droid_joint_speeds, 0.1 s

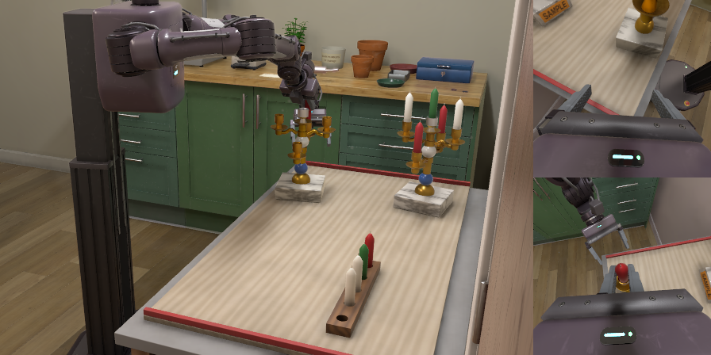R joints 98 1 -104 87 -34 -6 -72, 490 252 269, 26 66 -70, 93 -37 0, 20. L joints 80 65 -110 66 -49 50 -162, 502 381 108, 10 -68 -73, -99 -14 -1, 110. Torso joints 757. Base. Camera 536 -1679 729, -8 94 -34, 100 9 1

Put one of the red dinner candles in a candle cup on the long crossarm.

[0.03, 0.00, 0.03, 0.00, -0.03, 0.02, 0.01, 0.90, 0.00, 0.00, 0.00, 0.00, 0.00, 0.00, 0.00, 0.00, 0.000, 0.000, 0.000, 0.00]
